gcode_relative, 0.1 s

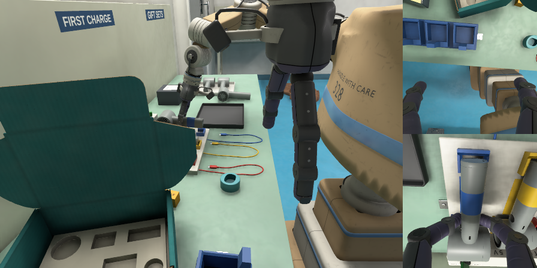R 519 -292 68, 31 -3 -95, 11 99 1, 19, tips 0 -17 145, 0 18 146. L 319 240 273, 0 0 -100, 0 -100 0, 126, tips 0 75 146, 0 -74 147. Base. Camera 397 482 419, 6 -88 -47, -100 -4 -5

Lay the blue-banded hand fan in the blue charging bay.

T1 G91 G1 X0.6 Y0.0 Z-6.5 A0.2 B-0.1 C-0.1 S4.2
